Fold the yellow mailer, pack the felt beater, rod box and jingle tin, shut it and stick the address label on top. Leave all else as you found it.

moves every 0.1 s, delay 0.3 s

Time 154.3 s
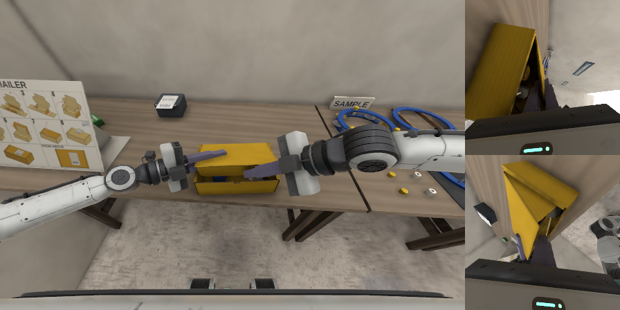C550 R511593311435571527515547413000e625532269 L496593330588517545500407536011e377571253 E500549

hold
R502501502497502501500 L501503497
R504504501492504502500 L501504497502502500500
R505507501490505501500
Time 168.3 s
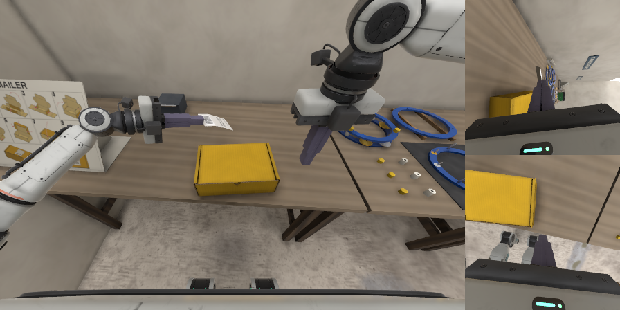C550 R543578314501600499600499502000e608515284 L480579353589527537524404511000e387578262 E500549

R471515526501499500500 L526506464501515495500
R474513522 L521505470501512496500
R485507513501499501500 L513503482500507498500
L504501494500503499500
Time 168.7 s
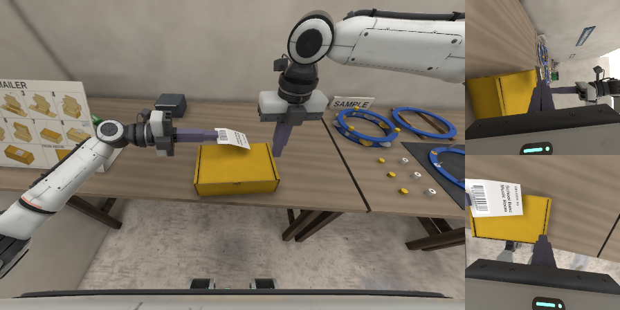C550 R529585326501600499600499504000e593518294 L493581336597518515518402503000e392585261 E500549

R500500501
hold
hold
hold
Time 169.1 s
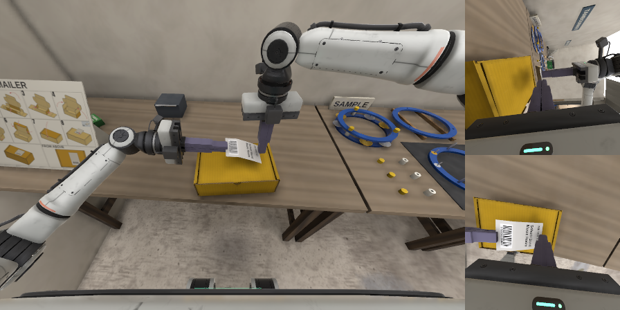C550 R523588331500600500600500505000e589520296 L497582329599515506515401501000e394587261 E500549

hold
hold
hold
R488500499e489496503 L497511500e498500498
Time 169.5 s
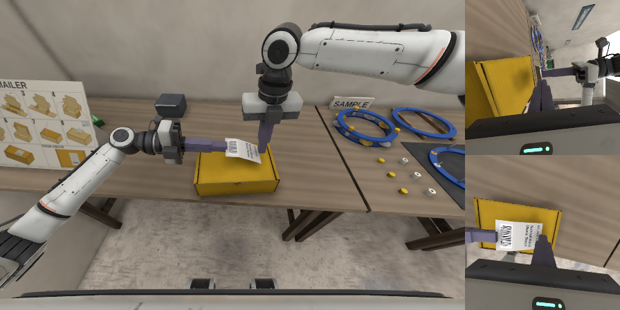C550 R523588331500600500600500505000e590520296 L497583329599515506515401501000e394586261 E500549

R476501499 L494521500
R470502499 L492523500
R471502498 L493519500
R472502498 L494516499
R474504499 L495512499
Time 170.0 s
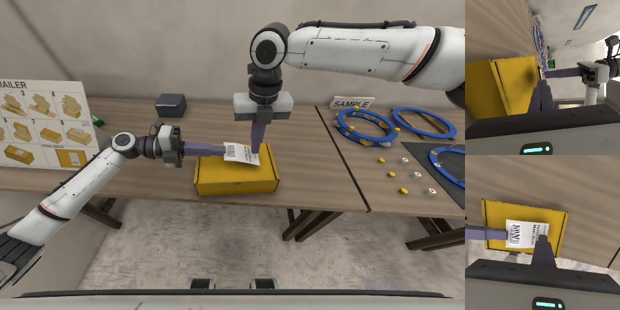C550 R515588331500600500600500505000e582519298 L495589330599515506515401501000e394588259 E500549

R484511499 L497508500
R495518500 L498505500
R501520500e499507502
R500519500e500505501
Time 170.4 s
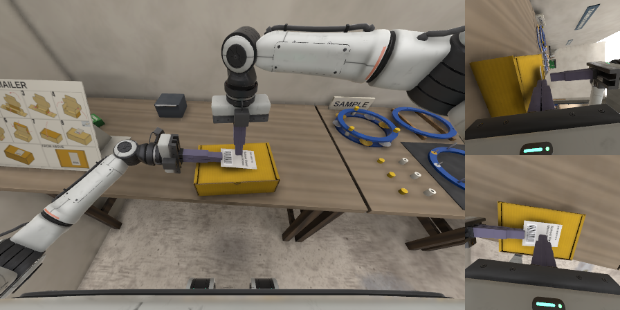C550 R505591330500600500600500505000e573520300 L493595329599515506515401501000e394589257 E500549

R500516500
R500514500 L500499500500500500512
R501510500 L501495500
L500494500
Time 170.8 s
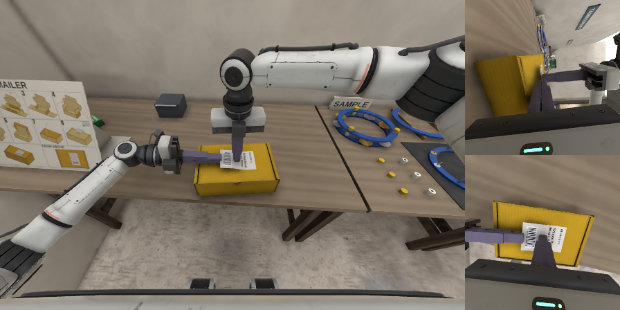C550 R504598330500600500600500505000e573523301 L492596329599516506516401501001e394589257 E500549

hold
L498497501
R502508500 L493500500
L487500500
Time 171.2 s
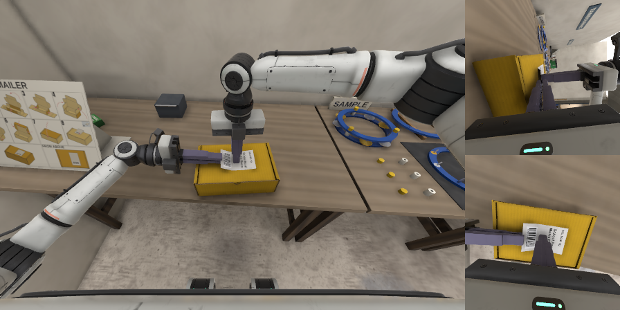C550 R504599330500600500600500505000e573524301 L493595329599516506516401501012e394589258 E500549

L480498500
L478496499
L472489499
L467481498500500500540
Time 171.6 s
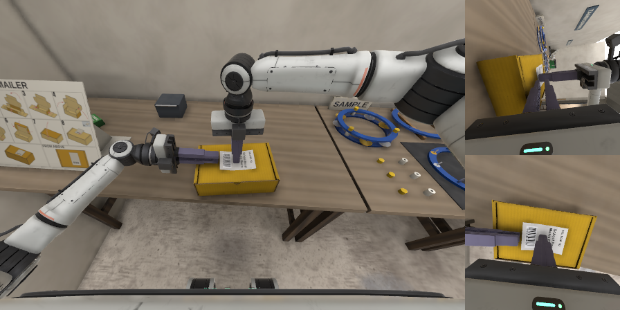C550 R504599330500600501600500505000e574524301 L488594329599515506515401501012e392588256 E500549

L461474498500500500540
L459472498500501500540
L462475498499501500540e482480495
L469479499499500500540
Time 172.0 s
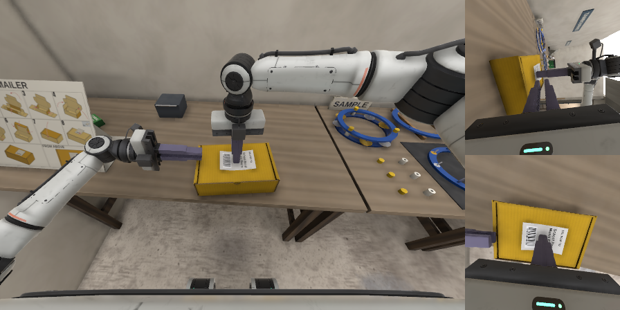C550 R504599330499600501600500505000e573524301 L476588328599515507515401501012e387585253 E500549

L482488500500500500525
L494497501
hold
hold
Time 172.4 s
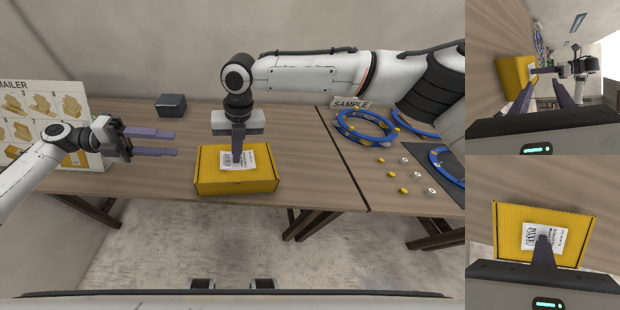C550 R504599330499600501600500505000e574524301 L460577327599516506516401501052e379576250 E500549

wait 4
L501501501
hold
hold
L500501501
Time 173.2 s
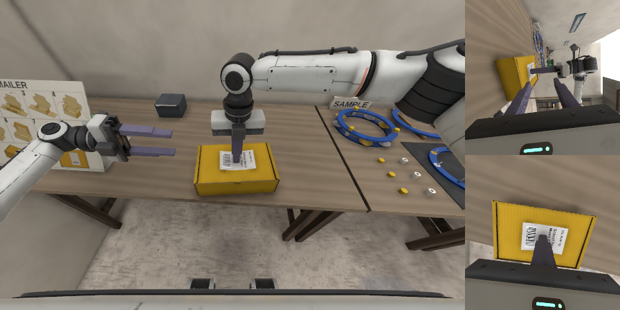C550 R504599330499600501600501505000e574524301 L460577327599515506515401501060e379576250 E500549

hold
R502507500
R502499500
R501490500499500499536
R498488500
R496493499
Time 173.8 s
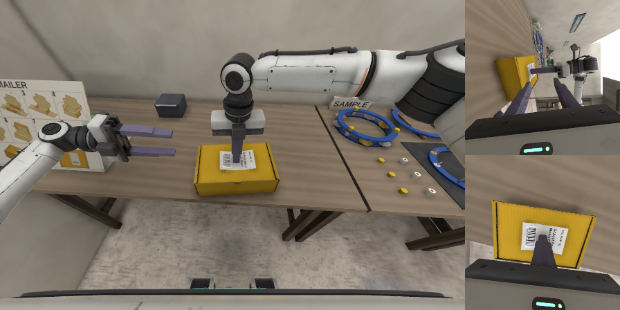C550 R504599330500600501600500505000e573524301 L460577327599515506515401501060e379576250 E500549

R497500500
R499504500
R500507500
R500509500
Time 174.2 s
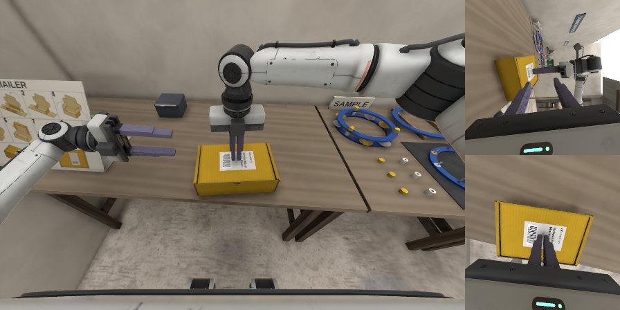C550 R504596330500600500600500505016e572522301 L460577327599515506515401501060e379576250 E500549

R500511500
R500509500
R501499500
R501491500499500500540
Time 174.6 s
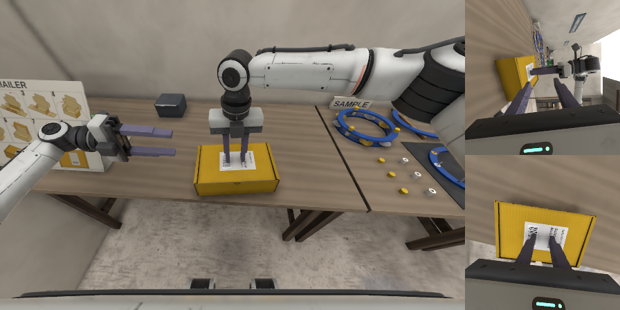C550 R503599330500600500600500505036e572524301 L460577327599516506515401501060e379576250 E500549

R500488500500500500540
R500493500500500500540
R500500500500500500540
R500504500500500500540
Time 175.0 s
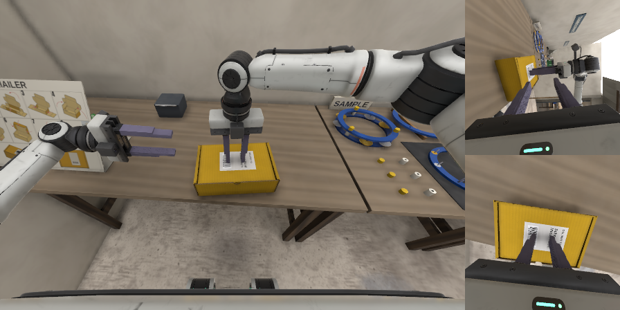C550 R503596330500600500600500505036e572523301 L460577327599516506515401501060e379576250 E500549

R500507500500500500519
R500509500e500500500
R500511500
R500510500
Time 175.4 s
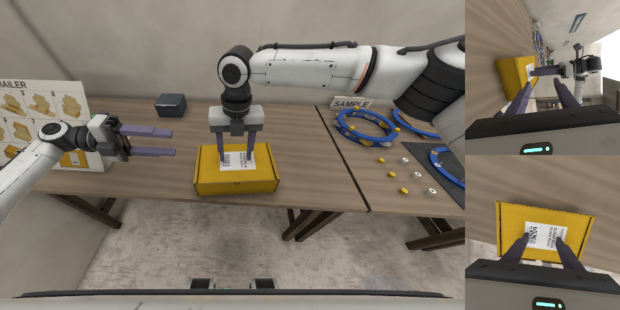C550 R503596330500600500600500505076e572523301 L460577327599516506515401501060e379576250 E500549

R500509500
R500507500
R500496500
R500481500
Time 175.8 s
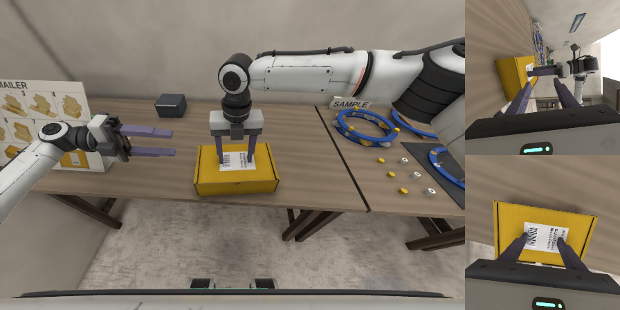C549 R503599330500600501600500505080e572524302 L460577327599516506516401501060e379576251 E500549

R500465500
R500458500
R500457500
R500458500e496478495
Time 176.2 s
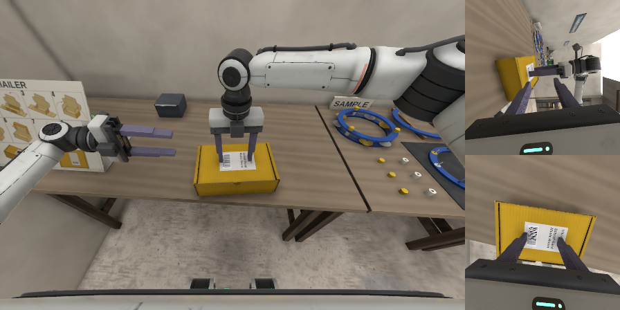C550 R503596330500600500600500505080e572522301 L460577327599515506515401501060e379576250 E500549

R500463500e495480495
R500471500e495485496
R500484500
hold
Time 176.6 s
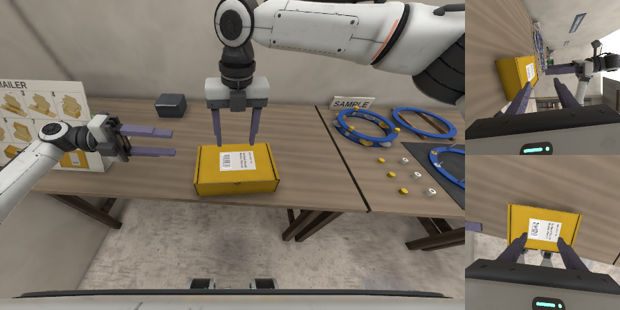C550 R503575330500600500600500505080e571512298 L460577327599515506515401501060e379576250 E500549

R500500500
hold
hold
hold
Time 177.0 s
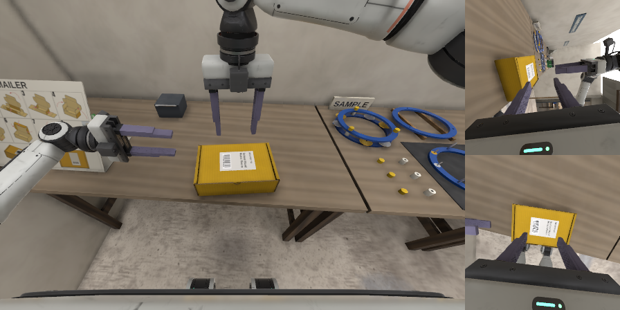C550 R503569330500600500600500505080e571509298 L460577327599515506515401501060e379576250 E500549

hold
hold
hold
hold
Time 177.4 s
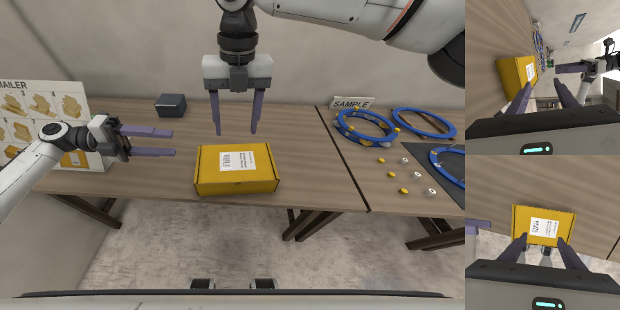C550 R503569330500600500600500505080e571510298 L460577327599516506515401501060e379576250 E500549

hold
hold
hold
hold
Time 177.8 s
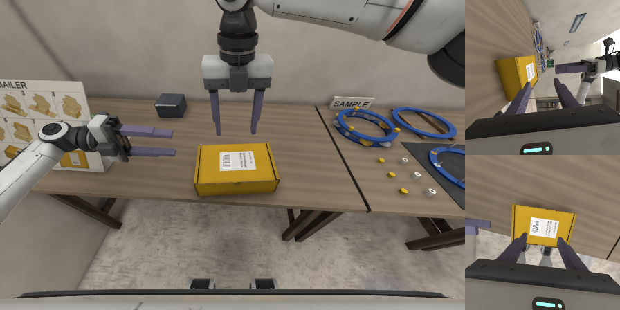C550 R503569330500600500600500505080e571510298 L460577327599516506515401501060e379576250 E500549

done
